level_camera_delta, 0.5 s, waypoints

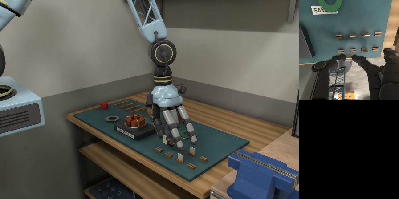R 44 407 837, 3 100 -5, 58 -6 -81, 15, tips 0 -21 176, 30 106 171, 0 17 178, -30 110 169. Camera 497, -1 32 95, 100 3 0

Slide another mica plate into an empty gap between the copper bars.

R441449576499556501485t500506498i500493504m500491496r500496502
